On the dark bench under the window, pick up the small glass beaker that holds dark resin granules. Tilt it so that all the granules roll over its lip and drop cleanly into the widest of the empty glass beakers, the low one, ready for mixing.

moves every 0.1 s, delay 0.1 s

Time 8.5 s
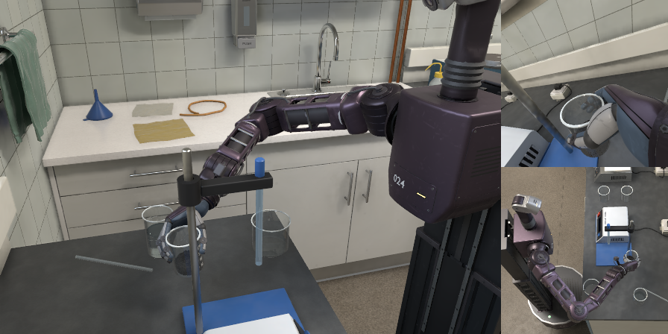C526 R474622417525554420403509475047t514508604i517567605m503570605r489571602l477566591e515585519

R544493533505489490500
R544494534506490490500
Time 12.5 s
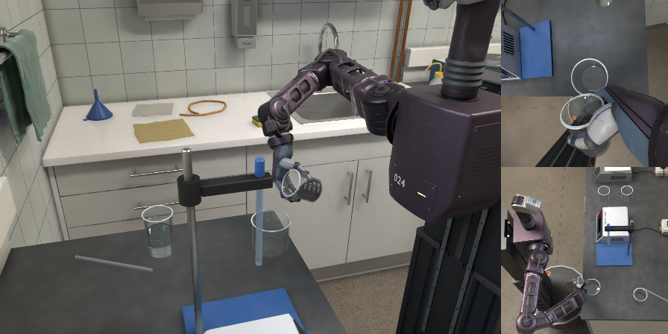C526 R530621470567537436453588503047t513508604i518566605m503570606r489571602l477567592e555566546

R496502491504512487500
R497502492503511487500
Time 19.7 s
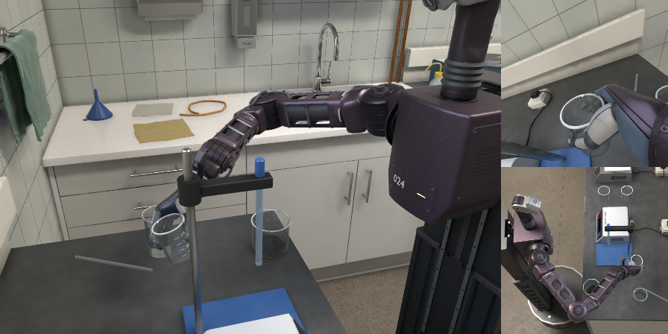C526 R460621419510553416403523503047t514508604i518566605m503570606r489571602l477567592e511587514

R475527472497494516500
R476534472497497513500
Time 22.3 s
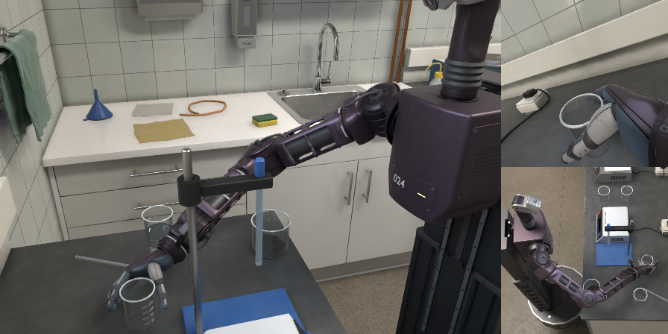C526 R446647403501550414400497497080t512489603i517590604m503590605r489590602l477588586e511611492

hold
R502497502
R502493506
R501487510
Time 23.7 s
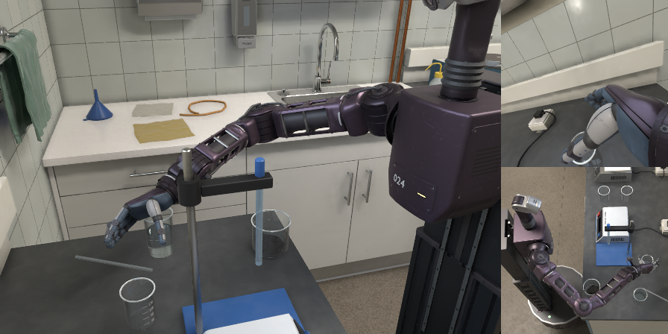C526 R446615414501550414400497497080t512489603i517590604m503590605r489590602l477588586e509592507

hold
hold
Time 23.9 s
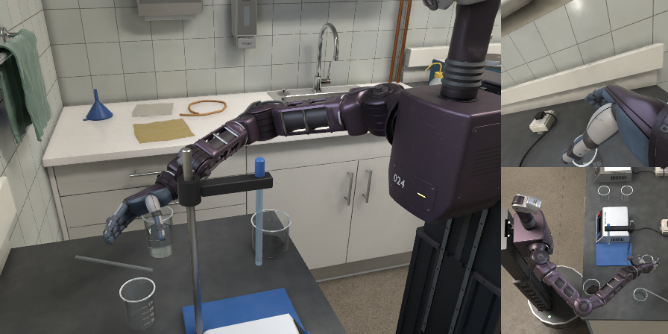C526 R446614414501550414400497497080t512489603i517590604m503590605r489590602l477588586e508591507

hold
hold
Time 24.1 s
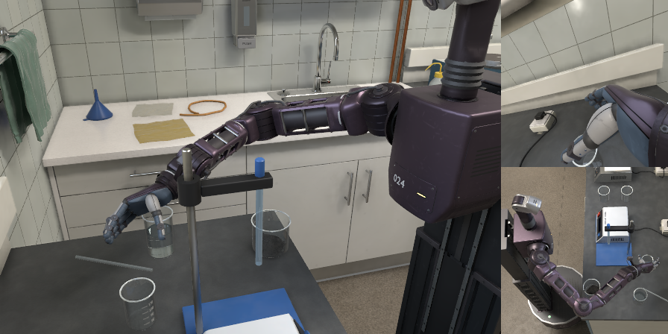C526 R446614414501550414400497497080t512489603i517590604m503590605r489590602l477588586e508591507

hold
hold
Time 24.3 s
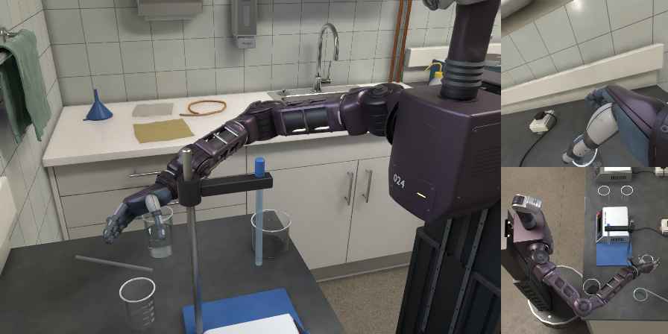C526 R446614414501550414400497497080t512489603i517590604m503590605r489590602l477588586e508591507

R501500499
hold
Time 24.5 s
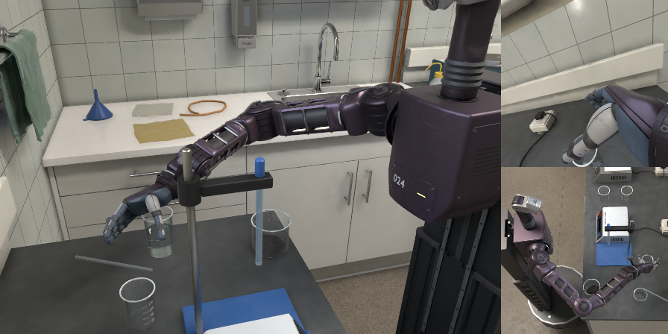C526 R446614414501550414400497497080t512489603i517590604m503590605r489590602l477588586e508591507

hold
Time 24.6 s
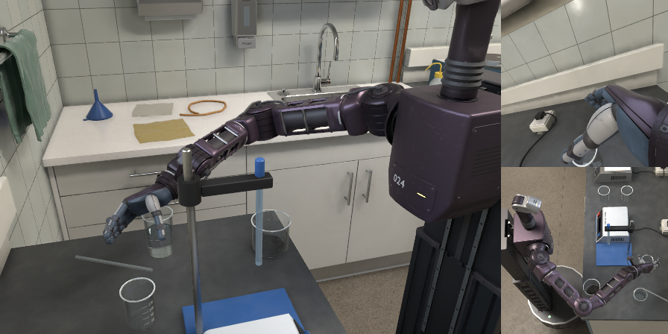C526 R446614414501550414400497497080t512489603i517590604m503590605r489590602l477588586e508591507

hold
hold
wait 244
done
